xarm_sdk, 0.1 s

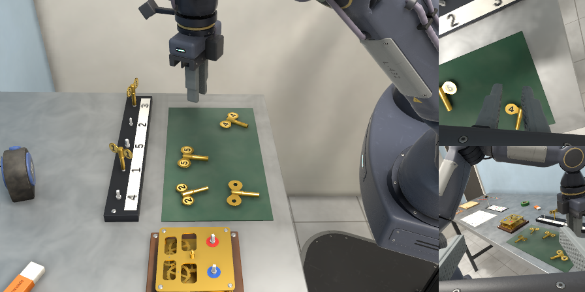R 272 -74 240, 29 96 -7, 94 -30 -16, 110. L 504 122 65, -4 3 -100, -9 -100 -3, 22. Base. Camera 265 748 510, 22 -72 -65, -94 -33 5
right.set_servo_cartesian([272.0, -74.4, 240.3, -113.5, -79.8, 6.4])
right.set_gripper_position(850)
left.set_servo_cartesian([504.3, 121.7, 64.8, -178.4, 2.4, -5.1])
left.set_gripper_position(173)
base.move(0.0, 0.0, 0.0)

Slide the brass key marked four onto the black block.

right.set_servo_cartesian([272.0, -74.4, 240.3, -113.6, -79.9, 6.5])
left.set_servo_cartesian([491.2, 117.1, 64.8, -178.5, 11.5, -6.1])
base.move(0.1, 0.1, 0.0)
